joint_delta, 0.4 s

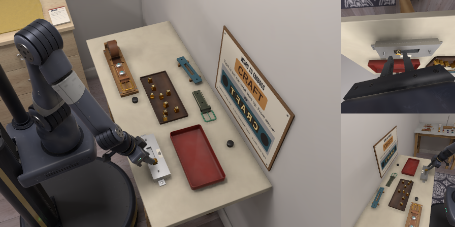R joints 59 20 121 54 30 -114, 317 -253 66, 50 -5 -86, -12 98 -13, 28. Torso joints 414. Base. Camera 116 -862 1117, 27 56 -78, 90 -44 0

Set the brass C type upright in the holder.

R538515528654516460500 B500500500
